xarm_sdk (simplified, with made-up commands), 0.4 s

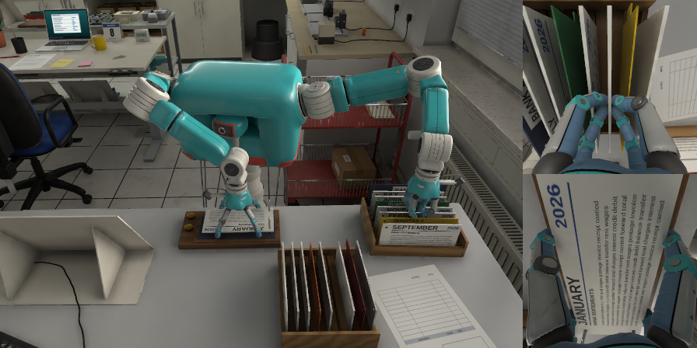R 376 72 783, 3 1 -100, -82 57 -2, 126, tips 0 -84 116, 83 0 116, 0 84 116, -85 0 115. L 334 578 858, 1 0 -100, 60 80 0, 10, tips 0 12 123, 13 0 123, 0 -12 124, -11 0 123. Base. Camera 1230 325 1583, -80 -17 -57, -19 98 -2
right.set_servo_cartesian([375.6, 72.4, 783.2, -179.0, 1.2, -124.4])
right.set_gripper_position(850)
right.move_thumb(0.0, -84.3, 115.9)
right.move_index(83.2, 0.0, 116.3)
right.move_middle(0.0, 83.7, 116.4)
right.move_ring(-84.9, 0.0, 115.3)
left.set_servo_cartesian([334.4, 577.8, 857.7, 180.0, 0.4, 142.9])
left.set_gripper_position(67)
left.move_thumb(0.0, 11.7, 122.9)
left.move_index(12.6, 0.0, 122.9)
left.move_middle(0.0, -11.6, 123.7)
left.move_ring(-11.4, 0.0, 123.3)
base.move(0.0, 0.0, 0.0)

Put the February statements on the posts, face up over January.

right.set_servo_cartesian([375.8, 72.6, 803.3, -179.0, 1.1, -124.4])
right.move_thumb(0.0, -95.4, 107.1)
right.move_index(95.2, 0.0, 108.6)
right.move_middle(0.0, 95.1, 108.3)
right.move_ring(-95.6, 0.0, 107.8)
left.set_servo_cartesian([334.1, 577.7, 858.4, 180.0, 0.4, 142.9])
left.set_gripper_position(0)
left.move_thumb(0.0, 7.8, 121.9)
left.move_index(7.8, 0.0, 121.4)
left.move_middle(0.0, -4.7, 120.9)
left.move_ring(-5.4, 0.0, 120.8)
